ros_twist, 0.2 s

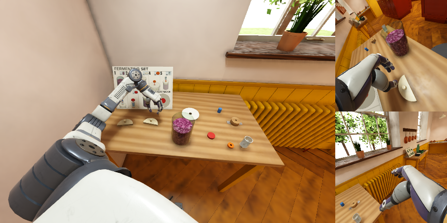R 455 -360 382, 63 47 -62, 74 -60 30, 96, tips 15 -12 123, 21 106 124, 4 106 125, -13 107 122, -28 104 102. L 467 395 111, -13 -9 -99, -38 92 -4, 32, tips 15 -23 124, 23 -70 126, 6 -70 125, -10 -40 67, -21 -39 60. Base. Head 36 44. Camera 117 48 578, 58 42 -70, 58 -81 0

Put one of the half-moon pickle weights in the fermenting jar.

right_twist: {linear: {x: 0.000, y: 0.000, z: 0.000}, angular: {x: 0.00, y: 0.00, z: 0.00}}
right_gripper: {position: 0.096}
right_thumb: {thumb_x: 0.000, thumb_y: 0.000, thumb_z: 0.000}
right_index: {index_x: 0.000, index_y: 0.000, index_z: 0.000}
right_middle: {middle_x: 0.000, middle_y: 0.000, middle_z: 0.000}
right_ring: {ring_x: 0.000, ring_y: 0.000, ring_z: 0.000}
right_little: {little_x: 0.000, little_y: 0.000, little_z: 0.000}
left_twist: {linear: {x: -0.047, y: 0.063, z: -0.108}, angular: {x: 0.21, y: -0.37, z: -0.55}}
left_gripper: {position: 0.032}
left_thumb: {thumb_x: 0.000, thumb_y: 0.000, thumb_z: 0.000}
left_index: {index_x: 0.000, index_y: 0.000, index_z: 0.000}
left_middle: {middle_x: 0.000, middle_y: 0.000, middle_z: 0.000}
left_ring: {ring_x: 0.000, ring_y: 0.000, ring_z: 0.000}
left_little: {little_x: 0.000, little_y: 0.000, little_z: 0.000}
cmd_vel: {linear: {x: 0.000, y: 0.000}, angular: {z: 0.00}}
head: {pan: 0.00, tilt: 0.00}
